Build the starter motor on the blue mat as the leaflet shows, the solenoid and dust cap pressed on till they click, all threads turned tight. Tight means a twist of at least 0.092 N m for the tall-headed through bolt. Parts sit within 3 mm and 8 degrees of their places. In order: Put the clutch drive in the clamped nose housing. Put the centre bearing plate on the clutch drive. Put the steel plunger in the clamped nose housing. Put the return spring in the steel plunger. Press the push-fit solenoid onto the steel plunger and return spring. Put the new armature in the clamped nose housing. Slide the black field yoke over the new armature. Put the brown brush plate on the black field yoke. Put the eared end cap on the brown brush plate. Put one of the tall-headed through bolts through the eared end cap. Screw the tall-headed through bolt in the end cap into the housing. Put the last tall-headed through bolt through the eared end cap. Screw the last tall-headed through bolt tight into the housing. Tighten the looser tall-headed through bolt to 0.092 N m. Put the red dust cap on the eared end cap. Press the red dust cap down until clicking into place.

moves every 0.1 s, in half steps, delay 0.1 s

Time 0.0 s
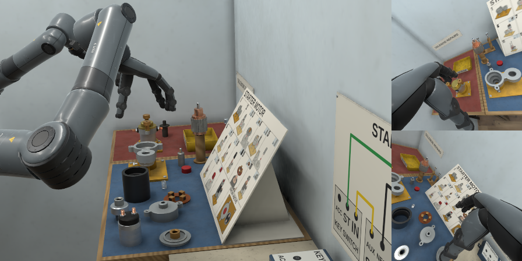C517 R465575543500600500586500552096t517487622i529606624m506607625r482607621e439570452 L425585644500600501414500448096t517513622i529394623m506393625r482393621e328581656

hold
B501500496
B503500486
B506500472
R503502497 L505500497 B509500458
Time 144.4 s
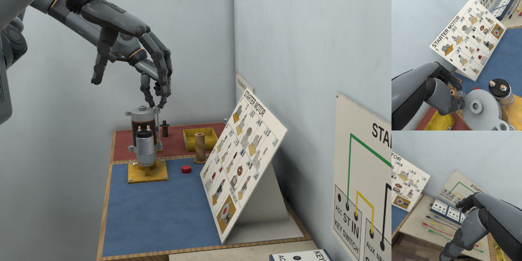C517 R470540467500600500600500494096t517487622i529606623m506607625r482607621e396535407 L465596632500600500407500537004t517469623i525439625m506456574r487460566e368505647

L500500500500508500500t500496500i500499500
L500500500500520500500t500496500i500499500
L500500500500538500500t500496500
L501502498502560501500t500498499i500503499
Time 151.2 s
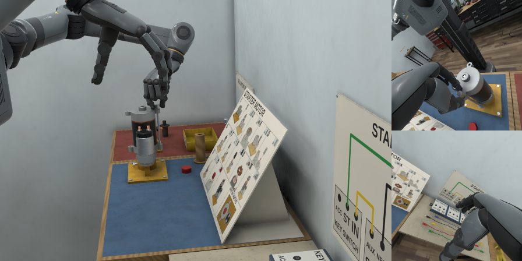C517 R470540467500600500600500494096t517487622i529606623m506607625r482607621e396535407 L466597631499600500557500582005t515469623i525439625m506456565r487459558e400533651

R499500502 L498498506498398499500m500501507r500501506
L496498505498398499500i500497500m500500506r500501506
L496498505498398499500i500499500m500499505r500500504
L496500505497398500500
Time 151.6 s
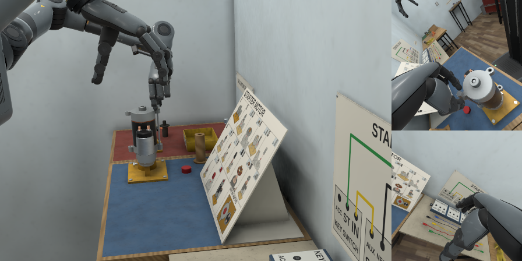C517 R470540467500600500600500494096t517487622i529606623m506607625r482607621e397535407 L466596632500600501483499599009t516471623i525435625m506457573r487460565e384522653

L498500503497398500500i500501500r500500502
L499500502498400499500m500500501
L496500502498398499500e442446477
L494500501498406499500
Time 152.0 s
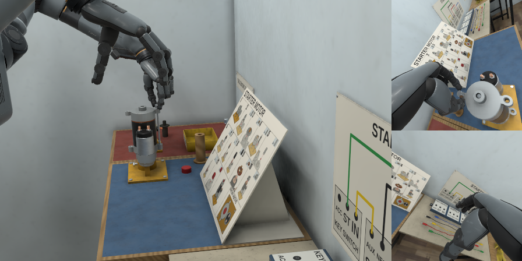C517 R470540467500600500600500494096t517487622i529606623m506607625r482607621e397535407 L465597632499600500419500558009t516471623i525436625m506456575r487460567e370509649

L498498499500442497500
hold
hold
R502500501
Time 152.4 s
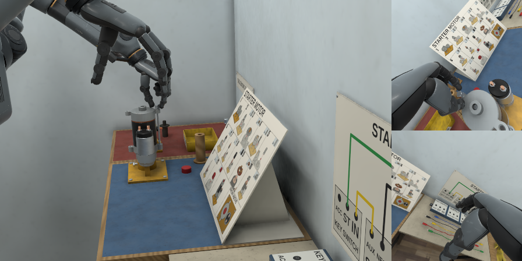C517 R470540467500600500600500494096t517487622i529606623m506607625r482607621e396535407 L465596632501600500406501535009t516471623i525436625m506456575r487460567e368505647

hold
L498500499500500500500
Lt501496500i500504500
L498500499500504500500
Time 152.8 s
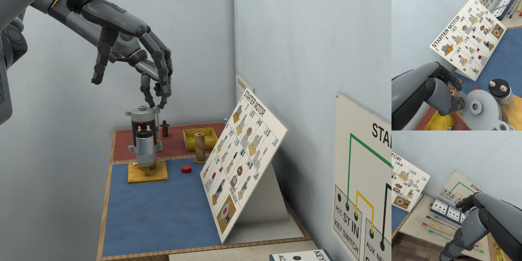C517 R470540467500600500600500494096t517487622i529606623m506607625r482607621e396535407 L465596632501600500407501535008t516471623i525437625m506456575r487460567e368505647

L500500500500506500500t500496500i499504500
L502500501500508500500t500496500i500504500
L500500500502520501500i500503500
L500500500502538501500t500496500i500499500
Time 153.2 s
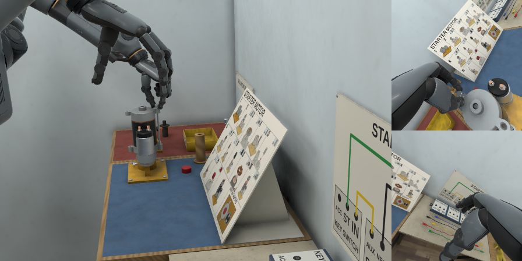C517 R470540467500600500600500494096t517487622i529606623m506607625r482607621e396535407 L465596632500600500410500544002t517466623i525440625m506456575r487460567e368507648

L500500500500560500500t500498499i499505498
L503500500500584500500t501492497i499511496m500500498r500500497
L504502498500600500500t502487495i499518493m500500497
L504502498503604500500t502486495r500500497
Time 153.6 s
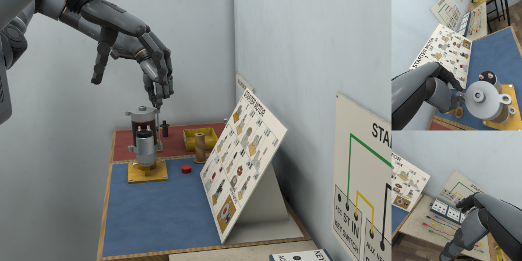C517 R470540467500600500600500494096t517487622i529606623m506607625r482607621e396535407 L465596631500600499451501587000t517465623i525442625m506456573r487460565e377516652

L502500497503604500500t502486495m500500497r500500497
L502500497503606500500t502486495m500500497r500500497
L502500497503606500500m500500497r500500497
L501500496503606500500m500500497r500500497e579544484
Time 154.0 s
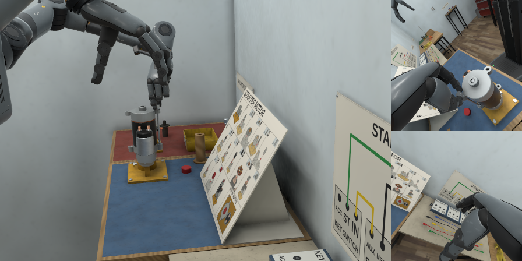C517 R470540467500600500600500494096t517487622i529606623m506607625r482607621e396535407 L465596631501600499538500592000t515464623i524442624m506456569r487460561e393529653

L502500494503606500500
L502500494503604500500t504486496m500500497r500499497
L501500496503580500500
L501500496503538500500t504486495m500500497
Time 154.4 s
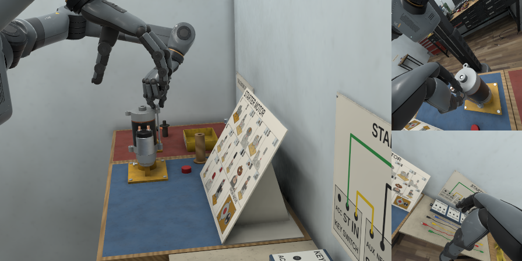C517 R470540467500600500600500494096t517487622i529606623m506607625r482607621e396535407 L465596631500600499586500550000t516465623i524442624m506456566r487459558e406534649

L502500497503510500500r500499499
hold
Lm500499499r500499499
Lt501493498i499508497
L502500497500496500500t500500501i500501500m500500501r500501500
